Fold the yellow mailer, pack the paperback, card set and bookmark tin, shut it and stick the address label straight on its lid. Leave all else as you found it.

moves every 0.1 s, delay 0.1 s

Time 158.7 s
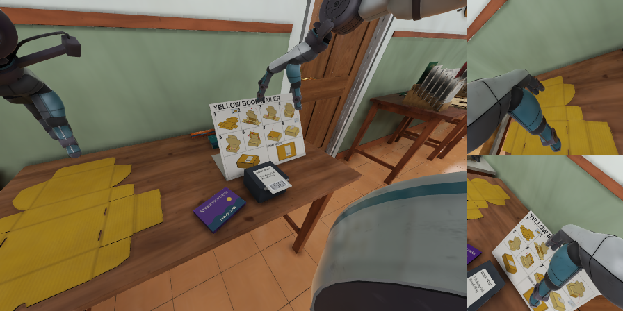C535 R540539388500600500424500565119t521486652i530630654m506630655e631454288 L403546333500600499576500435119t522514652i530370654m506370654e372523216 E451535

hold
R500498500e498496499 L500498500
R500494500e492486496 L500494500e501507504
R500489499e487476494 L500488499e502509506
R500484499e486470494 L500484499e504506507
R500479500e490469495 L500479499e505498506
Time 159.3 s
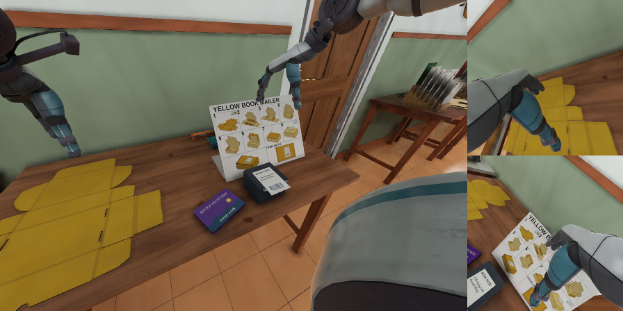C535 R539538388500600500424500565119t521486652i530630654m506630655e626449287 L402545333500600500576500435119t522514652i530370654m506370654e372529218 E451535

R501475500e494471496 L501475500e506495507
R501474500e498475497 L501474500500500501500e506492506
R500476500e500477498 L500476500e505490504
R499479500500500501500e500478500 L500479500e505489503
R499479500e500478500 L500479501e505488503
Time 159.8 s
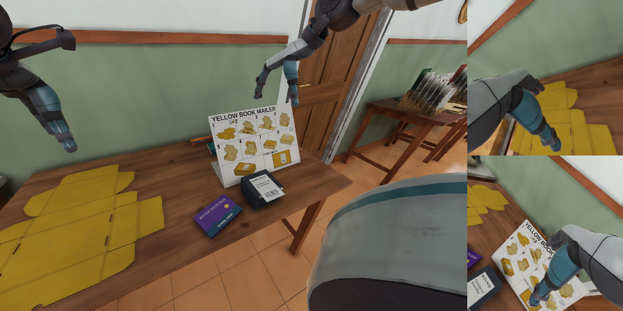C535 R537537390499600500424500565119t521486652i530630654m506630655e622448288 L400544335500600500576500435119t522514652i530370654m506370654e372536223 E451535

R500478500e501478500 L500478501e505487503
R501477500e501478500 L500477500e504486502
R501477500e500477500 L500477499e504485502
R500476500e500477499 L500476500e504485502
R499477500e500478500 L500477500e504485502
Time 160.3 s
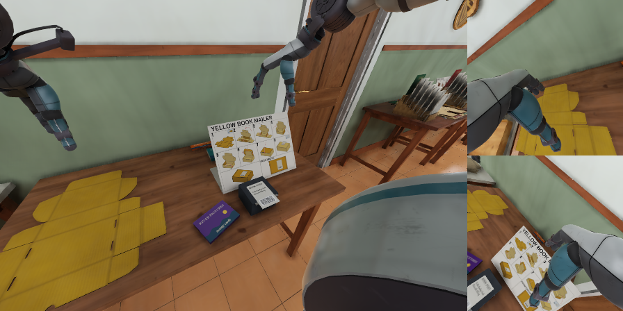C535 R535537392499600500424499565119t521486652i530630654m506630655e620448289 L398544337500600500576500435119t522514652i530370654m506370654e372540226 E451535

R499479500e500478500 L500479500e504485501
R500479500e500478500 L500478500e504485501
R500477500e500477499 L500476500e505484502
R500477500e500477500 L500477500e505484501
R500478500e500476500 L500479500e505484501
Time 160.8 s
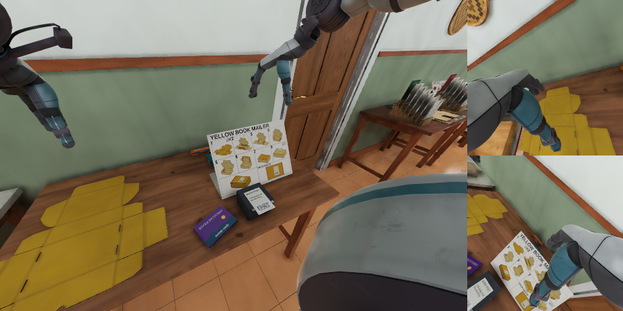C535 R533537394499600500424499565119t521486652i530630654m506630655e618448291 L396544339500600500576500435119t522514652i530370654m506370654e373543229 E451535

R500477500e500476500 L500477500e505484501
R500477500501500500500e500476499 L500477500e506484501
R500478500e499475499 L500477500e506483501
R501479500e499475501 L500479500e506485500
R500478500e498474501 L500478500e507485500
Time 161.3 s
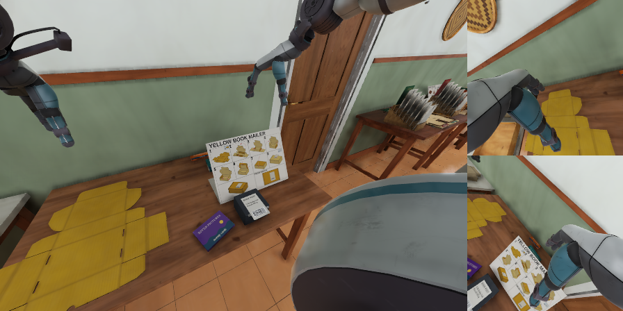C535 R530538396499600501424499565119t521486652i530630654m506630655e615448294 L393545341500600500576500435119t522514652i530370654m506370654e373547232 E451535

R500480500e498473502 L500481500e508486500
R499482500e497473504 L500484500e509488499
R499487501499500500500e498474506 L499489501e509491498
R499493501e497482506 L499494501e508499501
R499499501e497491504 L499501501e506507503
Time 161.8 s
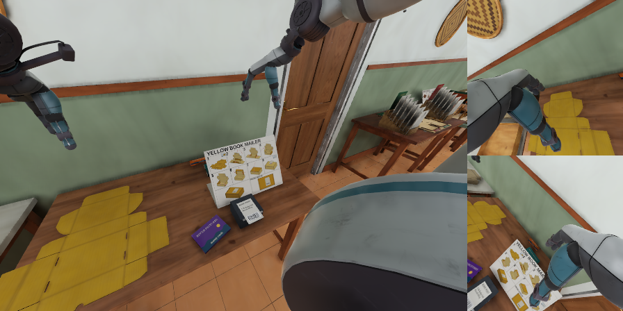C535 R526543400499600500424499565119t521486652i530630654m506630655e609448300 L388550345500600500576500435119t522514652i530370654m506370654e372555236 E451535

R499501501500500499500e498499501 L500504501e503509504
Re500500499 L500499501500500500500
hold
R501498499 L500497499
hold
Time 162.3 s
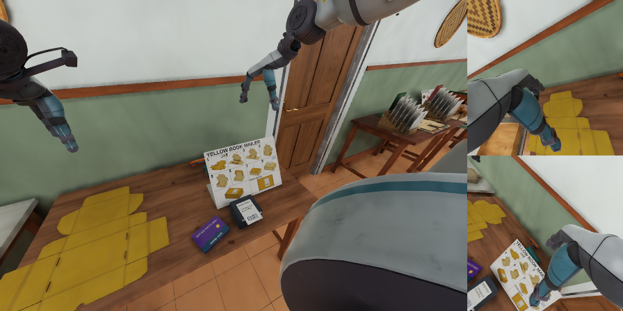C535 R525544400500600500424500565119t521486652i530630654m506630655e608448300 L388551346500600499576500435119t522514652i530370654m506370654e373558237 E451535

E507502
E529508
E562518
E596528
E619534
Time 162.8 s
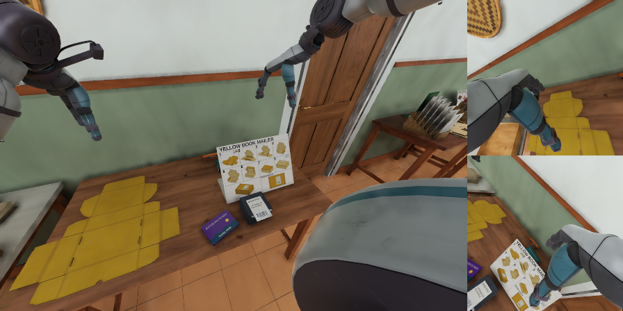C538 R557543394500600500437500578119t521486652i530630654m506630655e620447280 L411550365500600499562500422119t522514652i530370654m506370654e377556261 E462538

E623535
E608531
E575522
hold
hold
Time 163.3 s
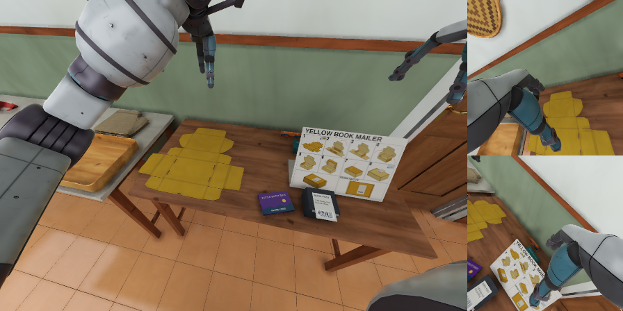C546 R629540349500600500483500598119t521486652i530630654m506630655e629444219 L488547394500600500517500401119t522514652i530370654m506370654e407554320 E490547

hold
hold
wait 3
B500501499
B500504497
B501509493
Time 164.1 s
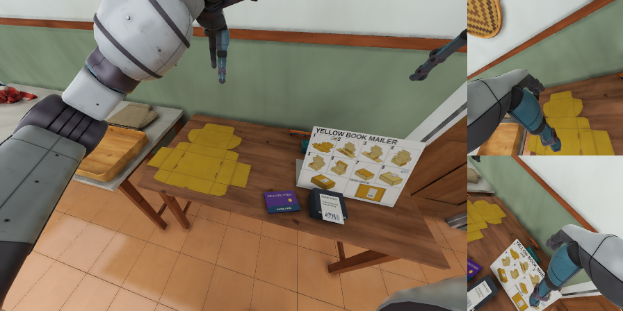C546 R631540346500600500485500599119t521486652i530630654m506630655e629444216 L491547394499600500515500401119t522514652i530370654m506370654e409553321 E491547

B502514490
B502518487
B503521484
B503525481
B504528478
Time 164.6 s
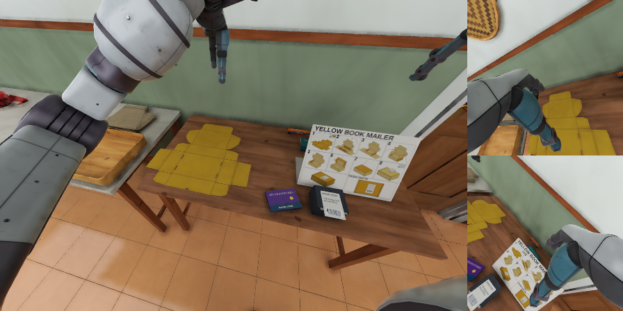C546 R631540346500600500485500599119t521486652i530630654m506630655e629444216 L491547394500600500515500401119t522514652i530370654m506370654e409553322 E491547

B504531476
B504534474
B505537472
B505538470
B506539469
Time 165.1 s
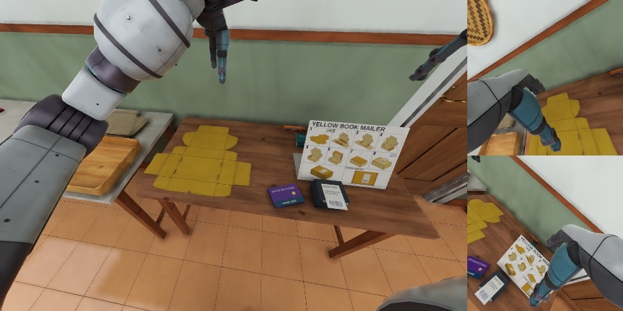C546 R631540346500600500485500599119t521486652i530630654m506630655e629444216 L491547395499600500515500401119t522514652i530370654m506370654e409553322 E491547

B505540469
B506541469
B505541469
B506541469
B505540469
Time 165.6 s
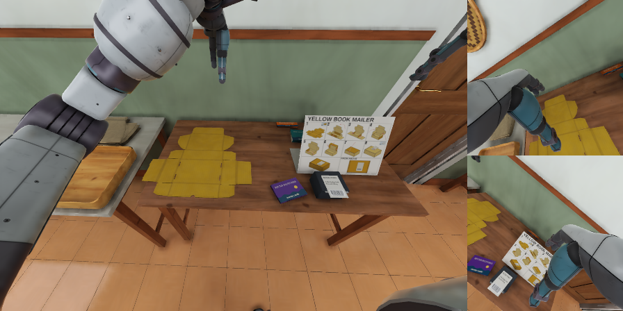C546 R631540346500600500485500599119t521486652i530630654m506630655e629444216 L491547394499600500515500401119t522514652i530370654m506370654e409553322 E491547

B505539470
B505537472
B505534474
B504531475
B503529478
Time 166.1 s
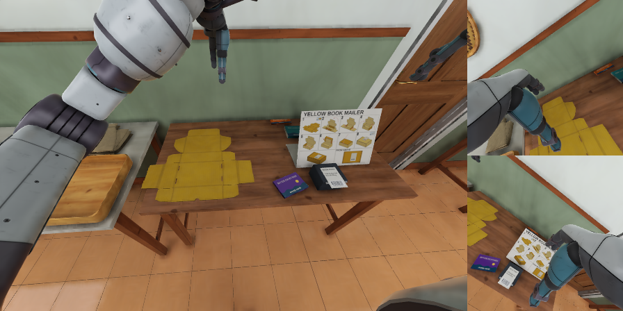C546 R631540346500600500485500599119t521486652i530630654m506630655e629444216 L491547394500600500515500401119t522514652i530370654m506370654e410553322 E491547

B503526480
B503522483
B503518486
B502514490
B501509493
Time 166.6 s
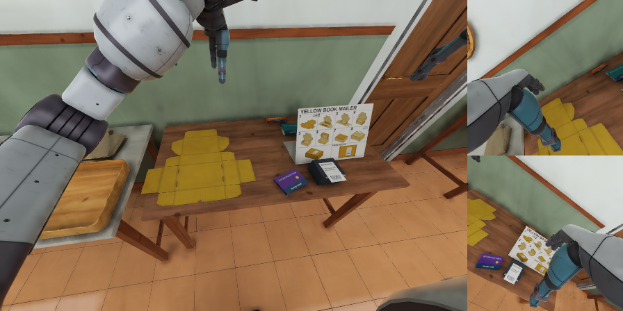C546 R631540346500600500485500599119t521486652i530630654m506630655e629444216 L491547394500600500515500401119t522514652i530370654m506370654e410553322 E491547

B500505496
hold
hold
hold
hold
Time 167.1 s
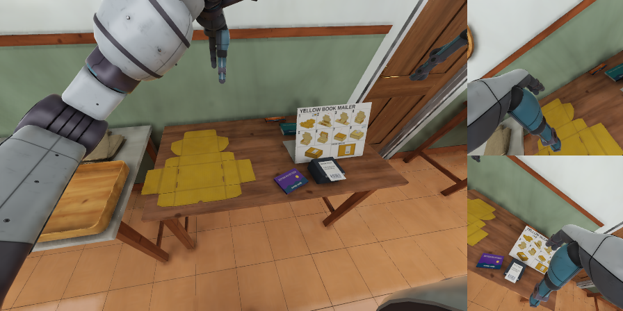C546 R631540346500600500485500599119t521486652i530630654m506630655e629444216 L491547394500600500515500401119t522514652i530370654m506370654e409553322 E491547

hold
hold
hold
hold
hold
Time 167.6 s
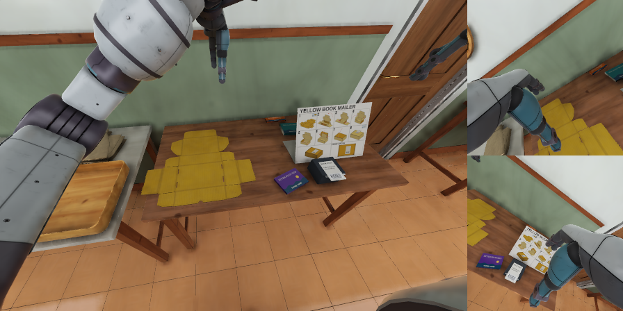C546 R631540346500600500485500599119t521486652i530630654m506630655e629444216 L491547394500600500515500401119t522514652i530370654m506370654e409553322 E491547

Li499500500m500508500
Li496500500m500539493
Li493500499m501567467
Li493500499m502563446
Lm502536452
hold
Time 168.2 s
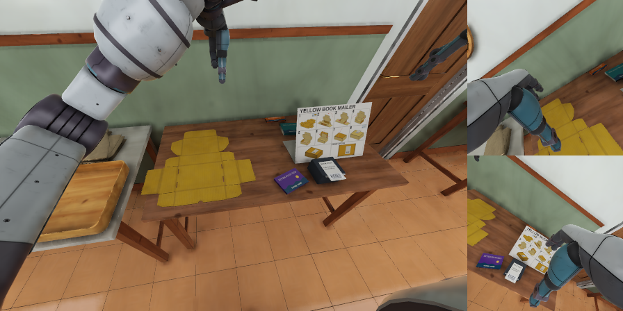C546 R631540346500600500485500599119t521486652i530630654m506630655e629444216 L491547394500600500515500401088t522514652i523371653m507441613e409553322 E491547

Lm501504490
Lm501501493
hold
Lm500499497
Rm500499500
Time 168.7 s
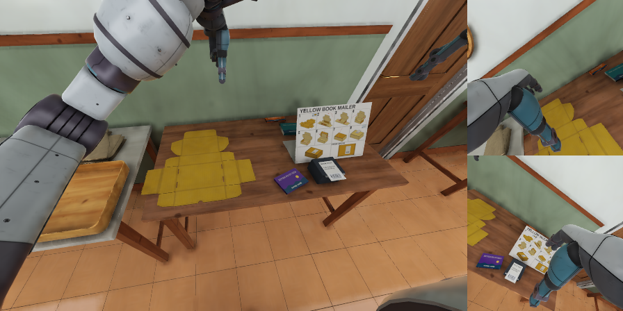C546 R631540346500600500485500599119t521486652i530630654m506630655e629444216 L491547394500600500515500401085t522514652i522371653m509446593e409553322 E491547

Ri497500500m500482500
Ri494500500m500450485
Ri493500499m502433457
Ri494500499m503445442
Rm503474455
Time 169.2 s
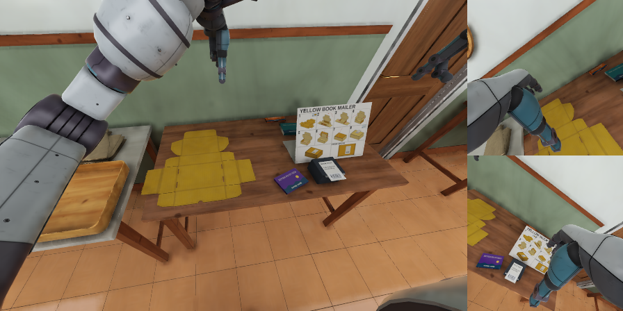C546 R631540346500600500485500599089t521486652i523629653m507562616e629444216 L491547394500600500515500401085t522514652i522371653m508446593e409553322 E491547

Rm501493478
Rm500499493
hold
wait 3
R499501502501499501500
R497503504502498501500
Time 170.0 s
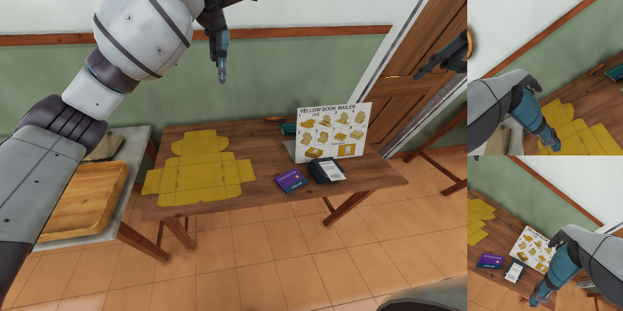C546 R631540346500600500484500599085t521486652i521629653m508555593e630444216 L491547394500600500515500401085t522514652i522371653m508446593e409553322 E491547

R496504505503497502500e507505502
R494505507504497502500e508506502
R492506509505496503500e512509502
R491507510506495503500e515513503
R491507512507495504500e517515503
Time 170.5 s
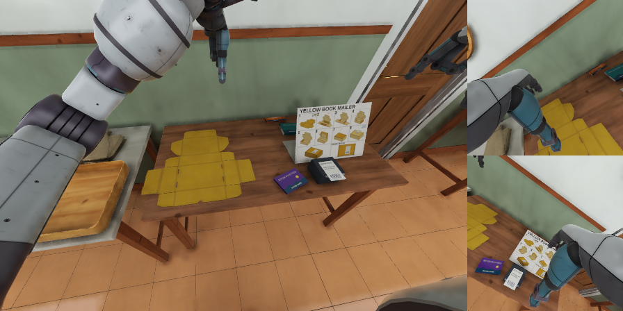C546 R628542350496600506479493597085t521486652i521629653m508555593e635448217 L491547395500600500515500401085t522514652i522371653m508446593e409553322 E491547

R489509513507495504500e520518504
R488509515508494504500e521520504
R487509516510494505500e523522505
R487510518511495505500e524525506
R487510519511496504500e526527506
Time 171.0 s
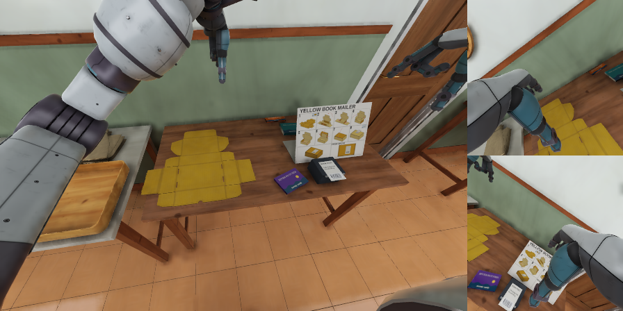C546 R622546358487597520471477593085t521486652i521629653m508555593e645458220 L491547394500600500515500401085t522514652i522371653m508446593e409553322 E491547

R487511519511496504500e526530508
R487510520512497504500e526532508
R487512520512498504500e526535509
R486513520511499503500e526538510
R486514520510500503500e526540512
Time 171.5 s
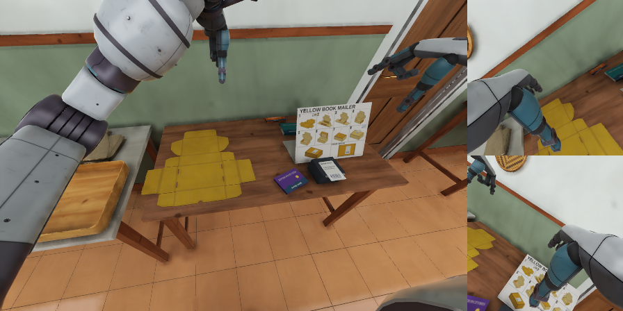C546 R615551369480591537468458585085t521486652i521629653m508555593e657474225 L491547394500600500515500401085t522514652i522371653m508446593e409553322 E491547

R486515520510501502500e525542513
R486517519509501501500
R486521518507502501500
R485522517506502500500e519547517
R483524515504502499500e518550517
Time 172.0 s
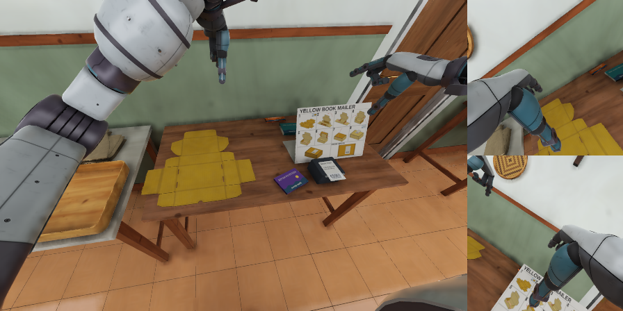C546 R607560379478584550471445579085t521486652i521629653m508555593e668495233 L491547395500600500515500401085t522514652i522371653m508446593e409554322 E491547

R481527513502502499500e516552519
R480528513501503498500e513551521
R481527512500503497500e510550521
R480527511498502496500e507549522
R481527510496501496500e504547523
